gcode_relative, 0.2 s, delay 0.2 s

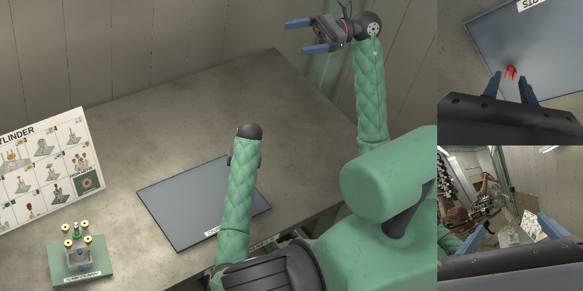R 731 -162 681, 7 99 -7, 100 -8 -6, 110. L 769 -103 69, 0 0 -100, 38 93 0, 38. Base. Camera -383 644 1656, 60 -33 -73, -37 -92 12

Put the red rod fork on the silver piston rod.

T2 G91 G1 X0.1 Y0.0 Z-5.9
